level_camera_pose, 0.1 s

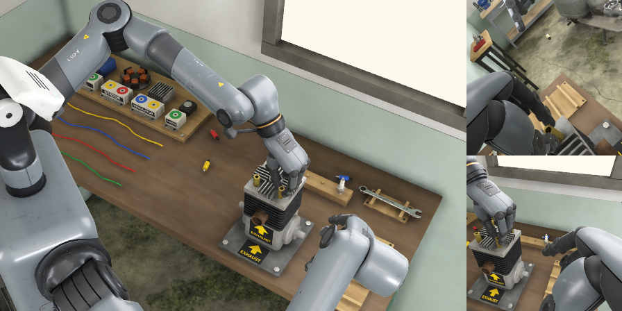R 195 940 683, -48 83 30, 54 0 84, 71, tips 16 -13 122, 29 105 124, 6 44 75, -13 40 66. L 132 1003 881, 0 100 0, -75 0 66, 1, tips 17 -34 123, 24 -57 125, 6 -45 64, -14 -43 57. Base. Camera 1219, 1 72 70, 100 -2 0
R549735421452583530554500584071t500500500i500500500m500500500r500500500 L533751470500600500425500566001t500500500i500500500m500500500r500500500 B500500500

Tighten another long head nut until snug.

L533751470500600500425500566002r500501500
